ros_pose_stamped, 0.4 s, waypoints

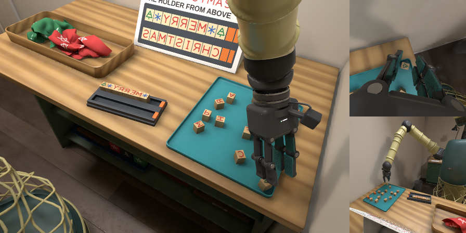R 721 -484 83, -6 -48 -88, -99 12 1, 35. Base. Camera 395 -594 523, 38 57 -73, 84 -54 1
pose: {position: {x: 0.7212, y: -0.4840, z: 0.0834}, orientation: {x: 0.642, y: -0.725, z: 0.163, w: 0.189}}
gripper: {position: 0.0352}
base: {forward: 0.0000, left: 0.0000, turn_left: 0.000}

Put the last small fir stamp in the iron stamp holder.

pose: {position: {x: 0.7216, y: -0.4837, z: 0.0498}, orientation: {x: 0.642, y: -0.725, z: 0.163, w: 0.189}}
base: {forward: 0.0001, left: 0.0000, turn_left: 0.000}
